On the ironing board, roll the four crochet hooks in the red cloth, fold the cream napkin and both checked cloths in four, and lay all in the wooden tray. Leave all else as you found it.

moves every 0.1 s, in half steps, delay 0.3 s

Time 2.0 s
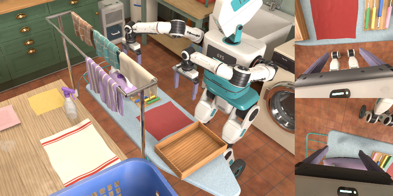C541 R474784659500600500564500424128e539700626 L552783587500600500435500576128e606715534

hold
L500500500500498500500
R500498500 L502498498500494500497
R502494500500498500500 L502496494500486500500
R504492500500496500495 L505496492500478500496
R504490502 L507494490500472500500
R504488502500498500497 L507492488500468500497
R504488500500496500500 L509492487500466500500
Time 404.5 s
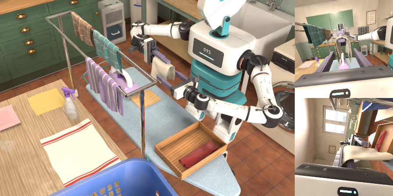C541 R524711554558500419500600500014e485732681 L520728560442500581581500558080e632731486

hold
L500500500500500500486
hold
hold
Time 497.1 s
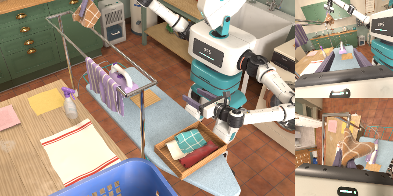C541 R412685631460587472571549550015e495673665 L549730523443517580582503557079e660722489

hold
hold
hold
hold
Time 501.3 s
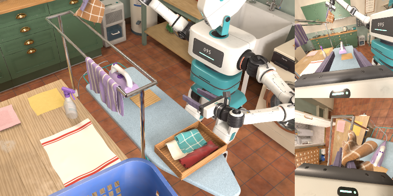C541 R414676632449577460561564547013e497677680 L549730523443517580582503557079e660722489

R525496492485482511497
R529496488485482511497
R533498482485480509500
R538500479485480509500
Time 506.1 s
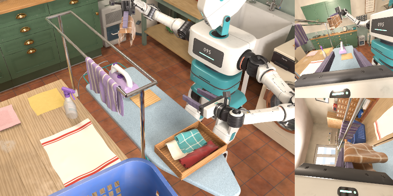C541 R472684594501517401501598517003e504718711 L549730523443517580582503557079e660722489

R551528463494480500500
R549528463494482500500
R549532465496484498500
R548534467496484498500
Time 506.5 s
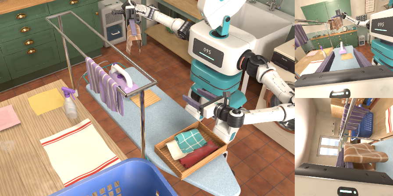C541 R484690586517511402499599511003e504717711 L549730523443517580582503557079e660722489

R548534467496484500500
R549536465496482500500
R547534465494484498500
R547534465494484498500
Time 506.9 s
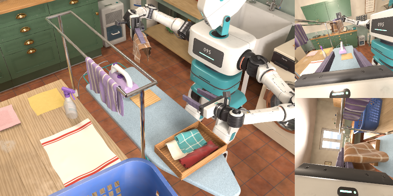C541 R495697578530507405499600507003e502715709 L549730523443517580582503557079e660722489

R547530465496484500500
R547528463496484500500
R547524461496484500500e473466452
R545522461498484500500e475456450
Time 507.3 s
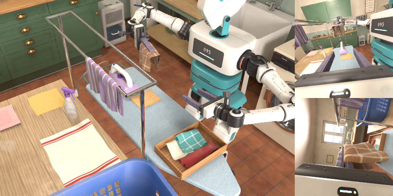C541 R506705570542503409499600503003e497710703 L549730523443518580582503557079e660722489

R541516463498488500500e479462452
R536512468500490500500e483472455
R526508478500494500500e490478467
R513504485500496500500
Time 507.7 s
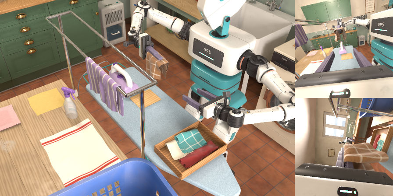C541 R516710562553500415500600500003e492703693 L549730523443518580582503557079e660722489

R506502494
hold
hold
hold
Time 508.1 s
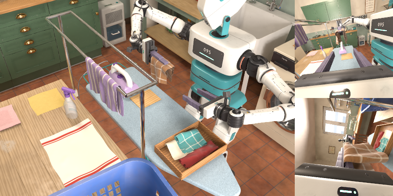C541 R522712556558500418500600500003e489698685 L549730523443517580582503557079e660722489

hold
hold
hold
R500500500500500500510
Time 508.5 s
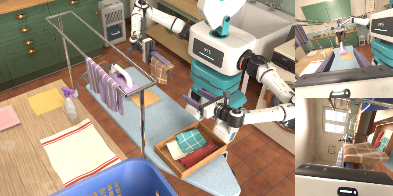C541 R522713556558500419500600500003e489698685 L549730523443517580582503557079e660722489

R500496500500500500507
R500494500500500500513
R500494500
R500494500
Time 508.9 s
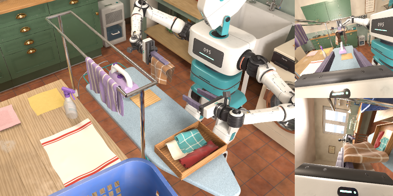C541 R522713556558500419500600500003e489698685 L549730523443517580582503557079e660722489

hold
hold
hold
hold
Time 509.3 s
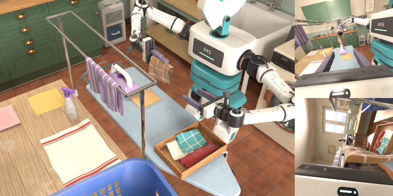C541 R522711556558500419500600500016e489697685 L549730523443517580582503557079e660722489

hold
hold
hold
hold
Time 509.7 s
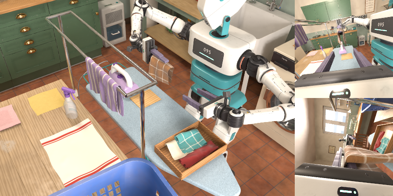C541 R522711556558500419500600500016e489697685 L549730523443517580582503557079e660722489

hold
hold
hold
hold
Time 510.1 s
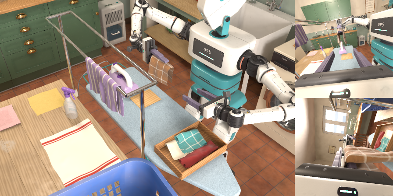C541 R522711556558500419500600500016e489697685 L549730523443517580582503557079e660722489

hold
hold
hold
hold
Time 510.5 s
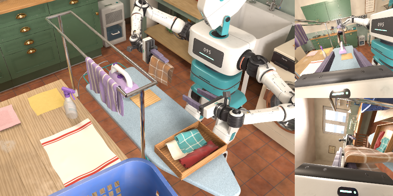C541 R522711556558500419500600500016e489697685 L549730523443517580582503557079e660722489

hold
hold
hold
hold
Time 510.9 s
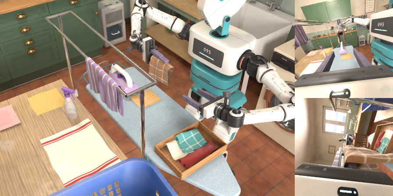C541 R522711556558500419500600500016e489697685 L549730523443517580582503557079e660722489

hold
L496498506502500500500
L489498513
L482496523504500502500
